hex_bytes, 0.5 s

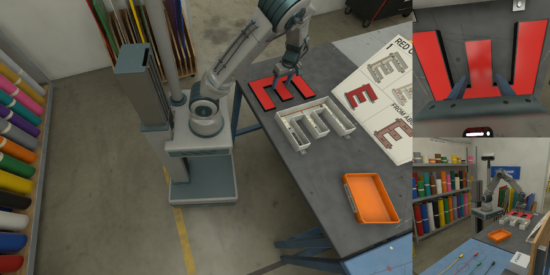R 341 714 714, 0 100 0, -95 0 -32, 66. Base. Camera 749, -4 86 50, 100 5 0

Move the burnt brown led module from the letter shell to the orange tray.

C909465C580A8028018E7800800800
